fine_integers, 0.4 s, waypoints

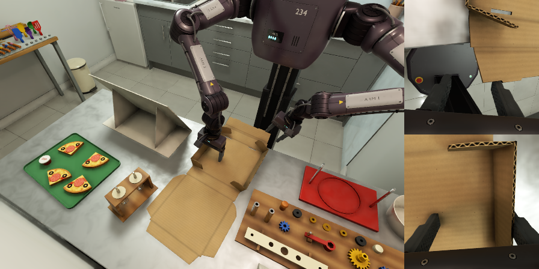R 475 -87 16, 1 -2 -100, 2 -100 2, 90. L 237 101 40, 0 -38 -93, 2 -93 38, 55. Base. Camera 966 204 750, -56 -38 -73, -57 82 0
47541,-8673,1558,31253,292,80,9017,23680,10136,4004,27567,320,-53,5550,0,0,0

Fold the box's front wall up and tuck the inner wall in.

47306,-8496,911,30966,292,-2,8244,27746,10077,7147,27571,414,38,5562,-3,-15,-3
